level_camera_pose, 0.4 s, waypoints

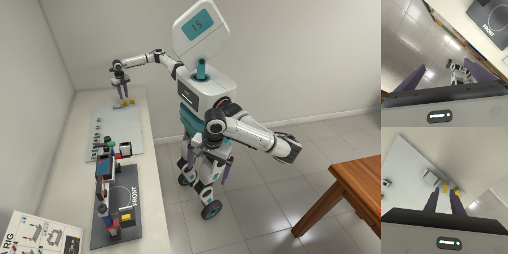R -477 891 1319, 0 100 0, 69 0 73, 34. L 89 640 456, 0 100 0, -88 0 48, 128. Base. Camera 989, 3 67 74, 100 -4 0
R381723580500600500569500573034 L522660364500600500412500548128 B500500500

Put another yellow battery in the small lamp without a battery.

R381733580500600500567500574034
